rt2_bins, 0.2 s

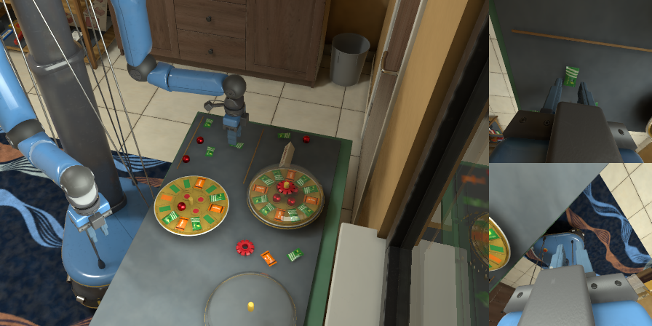R 460 -180 121, -1 0 -100, 5 -100 0, 23. L 338 382 48, 0 -1 -100, 54 -84 0, 34. Base. Camera 1272 -319 1211, -52 42 -74, 62 78 0

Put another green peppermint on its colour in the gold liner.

0 128 128 128 128 128 128 192 128 128 122 128 128 128 164 128 128 128
